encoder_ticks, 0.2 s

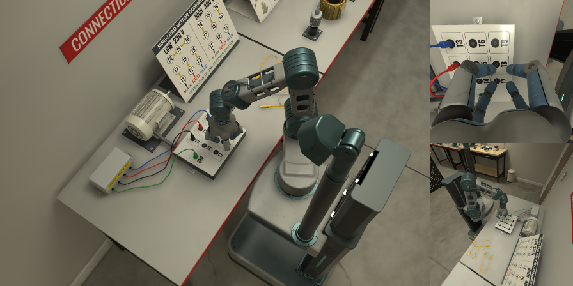R joints 61 -97 1 131 3 50 -101, 366 2 108, 0 -5 -100, -70 72 -3, 36, tips 0 -27 158, 27 0 157, 0 28 158, -28 0 158. Torso joints 579. Base. Camera -76 613 1539, 29 -36 -89, -83 -55 -5
2737,948,2055,3540,2086,2619,904,36,0,-27,158,27,0,157,0,28,158,-28,0,158,579,0,0,2048

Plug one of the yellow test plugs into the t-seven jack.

2862,1059,2037,3575,1962,2563,861,36,0,-28,158,27,0,157,0,27,157,-28,0,158,579,0,0,2048
